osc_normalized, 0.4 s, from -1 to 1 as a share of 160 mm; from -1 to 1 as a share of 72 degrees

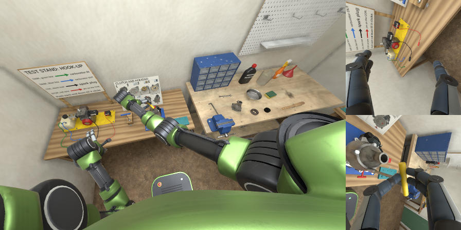R 653 57 1141, 41 -70 -58, 30 -50 81, 9, tips 0 -13 145, 12 13 146, -12 13 146. L 426 386 1147, 69 33 -65, -58 -28 -76, 126, tips 0 75 145, 12 -74 147, -12 -74 147. Base. Head -12 58. Camera 102 -12 1834, 52 -11 -85, -21 -98 0

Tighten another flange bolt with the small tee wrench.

[0.000, 0.000, 0.000, 0.000, 0.000, 0.000, 0.61, 0.000, -0.058, 0.004, 0.000, 0.055, 0.003, 0.000, 0.055, 0.003, 0.000, 0.000, 0.000, 0.000, 0.000, 0.000, -1.00, 0.000, 0.000, 0.000, 0.000, 0.000, 0.000, 0.000, 0.000, 0.000, 0.000, 0.000, 0.000, 0.000, 0.000]
